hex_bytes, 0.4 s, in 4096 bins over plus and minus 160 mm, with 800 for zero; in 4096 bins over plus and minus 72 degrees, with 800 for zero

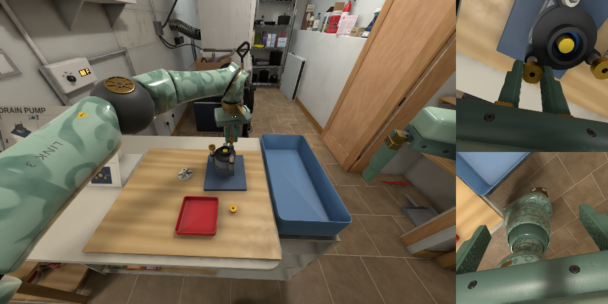R 310 209 155, 0 100 0, 88 0 -47, 110. L 13 338 468, -1 100 2, -97 -1 -25, 22. Camera 493, 0 65 76, 100 0 0

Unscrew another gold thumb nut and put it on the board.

8008018008008008000008018058007FF7FF367D72
